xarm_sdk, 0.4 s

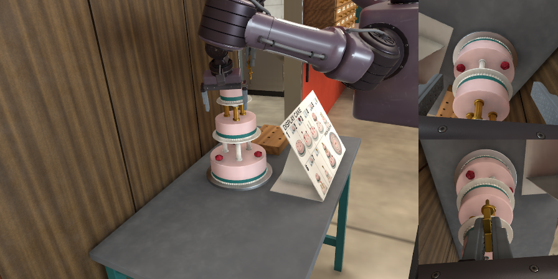R 600 -146 422, -4 25 -97, -98 -17 0, 8. L 499 155 357, 13 -23 -97, 86 50 0, 110. Base. Camera -124 955 696, 61 -68 -40, -77 -63 -10
right.set_servo_cartesian([599.6, -146.1, 422.5, -179.8, 14.7, -79.9])
right.set_gripper_position(60)
left.set_servo_cartesian([499.4, 155.0, 357.2, -179.9, 15.1, 120.3])
left.set_gripper_position(846)
base.move(0.0, 0.0, 0.0)

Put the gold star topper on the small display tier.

right.set_servo_cartesian([594.9, -64.3, 463.5, -179.7, 14.8, -79.2])
right.set_gripper_position(0)
left.set_servo_cartesian([499.6, 155.5, 357.5, -179.9, 15.1, 120.2])
base.move(0.0, -0.2, 0.0)
